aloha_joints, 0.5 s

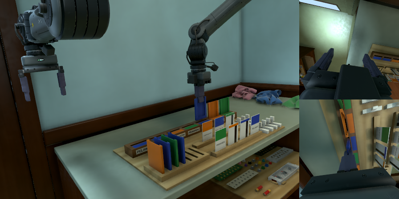R joints 49 45 -87 76 -56 -21 24, 427 -316 139, 0 0 -100, -100 0 0, 1. L joints 16 1 3 83 2 -100 -5, 526 277 259, 0 0 -100, 0 -100 0, 94. Torso joints 692. Base. Camera -225 380 349, 82 -54 -20, -56 -82 -9
[0.285, 0.022, 0.047, 1.454, 0.044, -1.739, -0.094, 1.00, 0.847, 0.782, -1.522, 1.332, -0.970, -0.359, 0.426, 0.02, 0.692, 0.000, 0.000, 0.000]

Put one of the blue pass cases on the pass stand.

[0.285, 0.021, 0.047, 1.454, 0.043, -1.740, -0.094, 1.00, 0.859, 0.773, -1.560, 1.318, -0.943, -0.346, 0.429, 0.00, 0.692, 0.000, 0.000, 0.000]
